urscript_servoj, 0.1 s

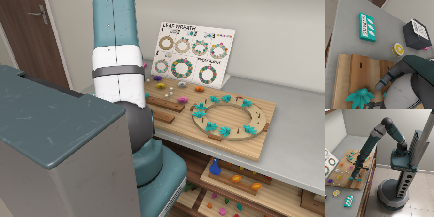R joints -39 36 109 12 -15, 463 332 81, -7 -26 -96, 61 76 -25, 16, tips 15 25 125, 15 68 125, 6 44 74. Torso joints 642. Base. Camera -195 -259 595, 69 46 -56, 54 -84 -3
servoj([-0.6784, 0.6204, 1.9080, 0.2041, -0.2640])
rq_move(213)
set_thumb([0.015, 0.025, 0.125])
set_index([0.015, 0.068, 0.125])
set_middle([0.006, 0.044, 0.074])
set_torso([0.642])
set_base([0.000, 0.000, 0.0000])

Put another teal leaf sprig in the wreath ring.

servoj([-0.6806, 0.6257, 1.9061, 0.1989, -0.2623])
rq_move(212)
set_middle([0.006, 0.044, 0.073])
set_base([0.000, 0.000, 0.0002])
